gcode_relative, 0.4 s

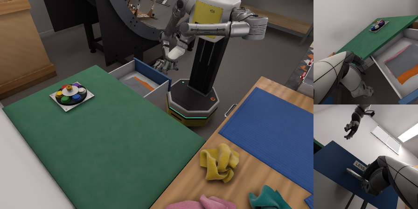R 506 -126 725, 91 0 -42, 42 -1 91, 6, tips 17 40 133, 25 62 134, 7 62 134, -11 46 61. L 628 89 923, 2 0 -100, -100 4 -2, 59, tips 12 -14 134, 26 -88 136, 7 -89 136, -11 -43 71. Base. Camera 1421 641 1593, -55 -44 -71, -67 74 6

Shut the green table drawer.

T1 G91 G1 X12.0 Y-0.3 Z0.3 A0.0 B0.0 C0.0 S0.0
T1 M100 (thumb) 0.0 0.9 -0.7
T1 M100 (middle) 0.3 -1.0 0.2
